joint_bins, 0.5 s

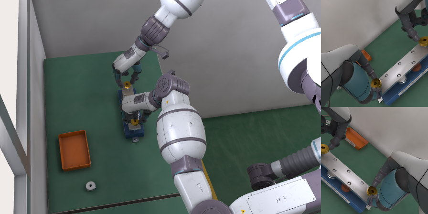R joints 1 126 10 115 75 -20 48, 712 -375 92, 3 1 -100, 97 25 3, 13, tips 21 32 153, 24 76 155, 9 55 82. L joints 115 14 -84 106 44 -89 79, 703 -191 91, 4 0 -100, -98 18 -4, 14, tips 21 -32 153, 23 -77 155, 9 -56 79. Torso joints 333. Camera 806 627 1265, -14 -59 -80, -99 16 6

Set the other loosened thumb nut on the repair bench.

155 120 110 145 126 122 127 0 129 128 127 128 128 128 128 129 127 129 127 131 145 129 113 139 0 128 128 128 128 128 128 128 128 128 127
